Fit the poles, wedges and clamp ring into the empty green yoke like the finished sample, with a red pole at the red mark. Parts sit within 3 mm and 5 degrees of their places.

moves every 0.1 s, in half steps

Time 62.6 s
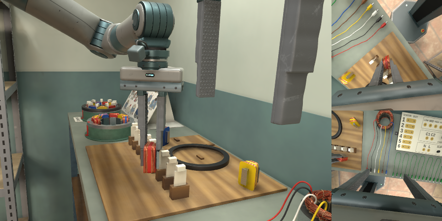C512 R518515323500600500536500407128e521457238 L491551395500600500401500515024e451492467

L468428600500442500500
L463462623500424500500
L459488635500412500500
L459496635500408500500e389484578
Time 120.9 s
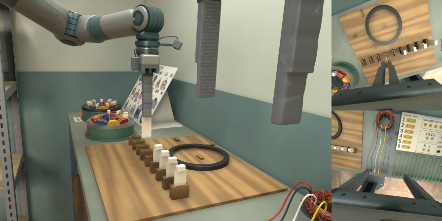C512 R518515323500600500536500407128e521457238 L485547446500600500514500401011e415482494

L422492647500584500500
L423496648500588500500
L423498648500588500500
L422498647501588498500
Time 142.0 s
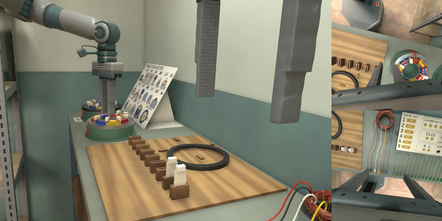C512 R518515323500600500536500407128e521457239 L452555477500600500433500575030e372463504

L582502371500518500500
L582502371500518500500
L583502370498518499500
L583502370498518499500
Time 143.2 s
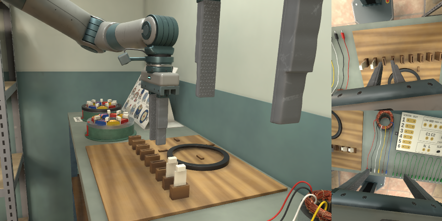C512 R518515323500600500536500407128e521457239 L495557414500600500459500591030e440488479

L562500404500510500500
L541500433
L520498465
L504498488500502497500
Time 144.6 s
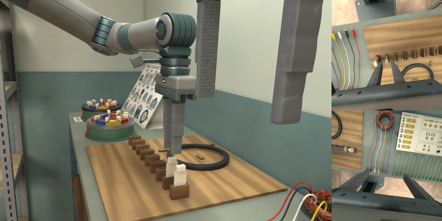C512 R518515323500600500536500407128e521457238 L504557400500600500464500593030e452490468

L499514502499498502500
L500528503
L499536502
L499532502
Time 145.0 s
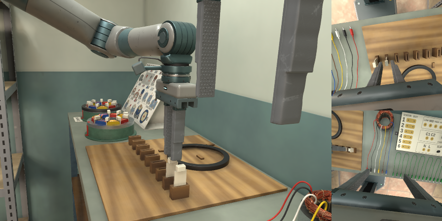C512 R518515323500600500536500407128e521457238 L504562400499600500463500593030e452492467

L497522500
L497514500500500500470
hold
hold
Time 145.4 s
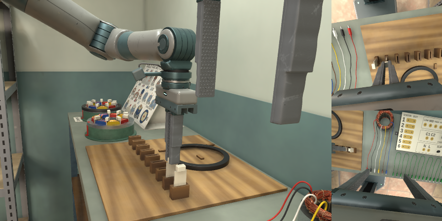C512 R518515323500600500536500407128e521457238 L504564400499600500463500593011e451493467

hold
L497496500
L497480500
L497458500
L497434500
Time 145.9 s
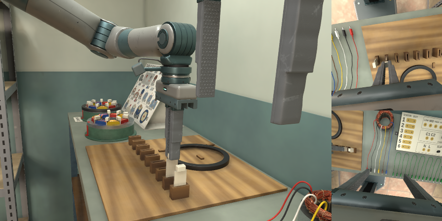C512 R518515323500600500536500407128e521457238 L504560400499600500463500593011e452492467

L494424505500496500500
L477424533500482500500
L456436567500462500500
L433452600500440500500
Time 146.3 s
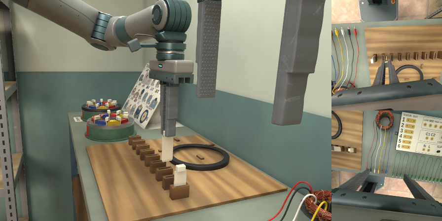C512 R518515322500600500536501407128e521457238 L500548407500600500451500587011e449486473

L418468619499424502500
L412482629499412502500
L412488629499406502500
L415492626502402501500
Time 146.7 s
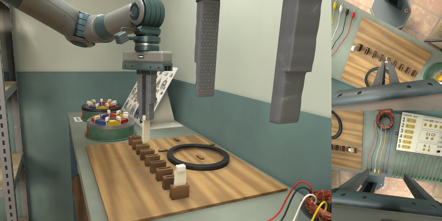C512 R518515323500600500536500407128e521457238 L485545429500600499414501550011e428484488

L418494622502402501500
L421494618502402501500
L421494616500402503500
L422494614500402503500
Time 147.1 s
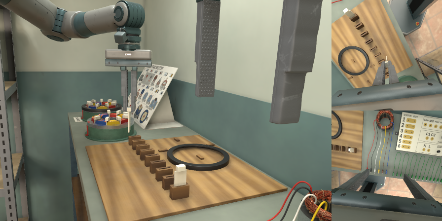C512 R518515323500600500536500407128e521457238 L471544450500600499400500493011e404479498

L423494612500402500500
L425494614502404501500
L423492615502404501500
L422492617502402501500
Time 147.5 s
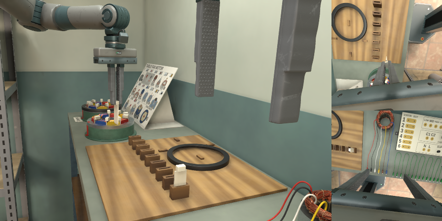C512 R518515323500600500536500407128e521457238 L458543470500600499421500438011e382471503

L419494617502402501500
L418494622502402501500
L415496626500404500500
L412500629501408498500
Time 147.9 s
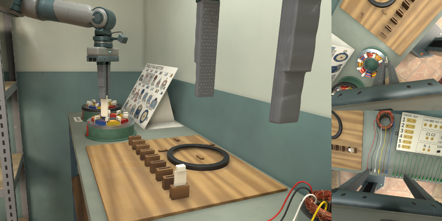C512 R518515323500600500536500407128e521457238 L444543492500600499469499405011e364459503

L415508626503414500500
L425516609503430500500
L442522584502448501500
L465516551500470500500
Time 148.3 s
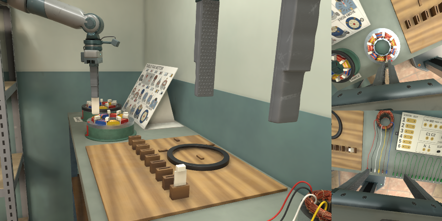C512 R518515323500600500536500407128e521457239 L432546510500600500510500400011e353450501

L483508522500486500500
L495500504
hold
hold
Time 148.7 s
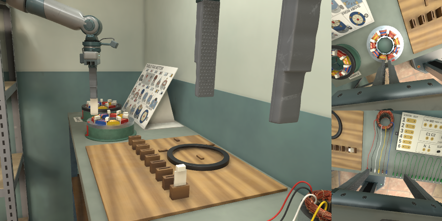C512 R518515323500600500536500407128e521457239 L431547512500600500513500401011e351449501

hold
hold
L499498494
L501496493
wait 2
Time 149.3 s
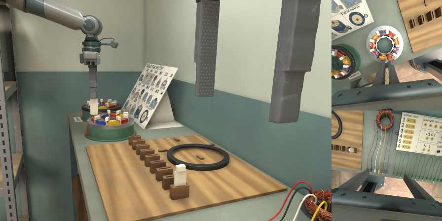C512 R518515323500600500536500407128e521457239 L431547511500600500513500401011e351449501

hold
L500514497
L498534499
L498554499
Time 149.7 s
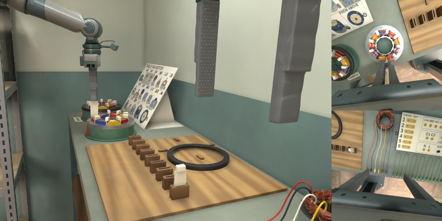C512 R518515323500600500536500407128e521457239 L431550511500600499513499401011e352450501

L498564499
L498568499503500500500
L498566496
L497550498
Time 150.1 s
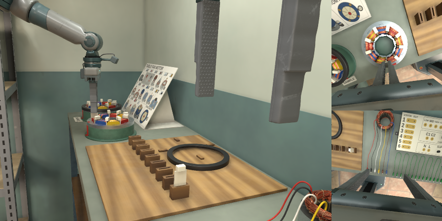C512 R518515323500600500536500407128e521457239 L431562511500600500513500401011e355455502

L500532497
L498516499
hold
hold
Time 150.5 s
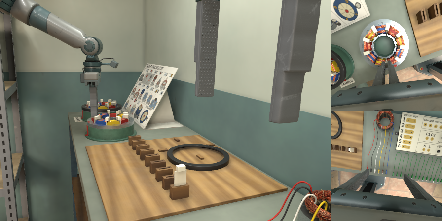C512 R518515323500600500536500407128e521457239 L431565511500600501513500401011e356457502

hold
hold
L498500499500500500514
hold
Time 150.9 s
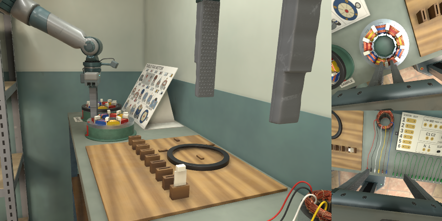C512 R518515323500600500536500407128e521457239 L431565511500600500513500401025e356457502

hold
hold
L498484496
L498466496
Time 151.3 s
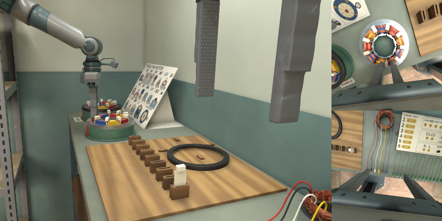C512 R518515323500600500536500407128e521457239 L431564511500600500513500401025e356457502

L510448480500498500500
L531440450
L553450412500496500505
L572466384500496500500e552540508
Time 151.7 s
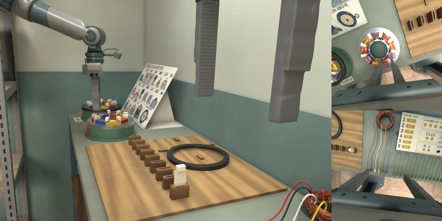C512 R518515323500600500536500407128e521457239 L437556502500600501515501401030e356456502

L582484368499494502500e574554509
L585494364499494502500e589570506
L585500361499492502500e601580500
L583500360498492499500e609580493
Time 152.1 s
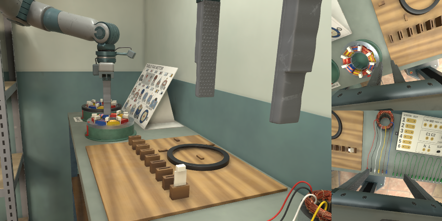C512 R518515323500600500536500407128e521457239 L452555479500600500519500402030e370467503

L583500360498492499500
L583500360500492500500
L585502361500492500500
L585502361500492500500
